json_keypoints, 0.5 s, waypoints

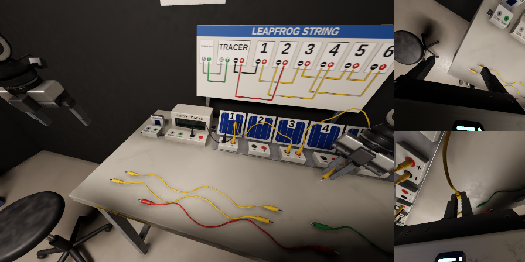R 386 -412 82, 0 32 -95, -80 -57 -19, 11. L 470 390 219, 26 0 -97, 0 -100 0, 110. Base. Head 0 37. Camera 127 0 439, 80 0 -60, 0 -100 0
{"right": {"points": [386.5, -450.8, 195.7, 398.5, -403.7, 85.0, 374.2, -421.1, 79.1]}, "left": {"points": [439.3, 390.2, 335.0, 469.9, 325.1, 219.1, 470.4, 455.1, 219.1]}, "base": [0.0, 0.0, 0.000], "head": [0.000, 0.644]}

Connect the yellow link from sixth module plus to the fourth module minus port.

{"right": {"points": [381.0, -449.9, 224.5, 424.0, -440.6, 112.4, 413.1, -456.9, 108.6]}, "left": {"points": [439.2, 390.2, 335.1, 469.9, 325.1, 219.1, 470.3, 455.1, 219.1]}}
